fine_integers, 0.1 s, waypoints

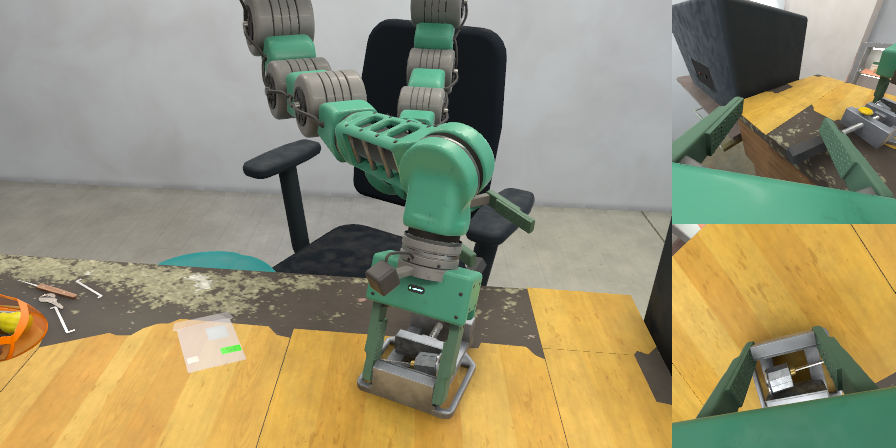R 658 -571 23, 12 -34 -93, -94 -34 0, 72. L 574 -288 71, 98 -13 -15, -16 -97 -18, 104. Base. Camera 1013 -986 496, -67 59 -45, 66 75 0
65836,-57063,2305,23715,-16623,4465,7178,57391,-28812,7071,-23219,3731,-20264,10400,0,0,0

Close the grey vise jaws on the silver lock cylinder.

64949,-56728,-181,23678,-16866,4196,6188,63004,-26263,5509,-23236,3746,-20228,10400,30,23,-3
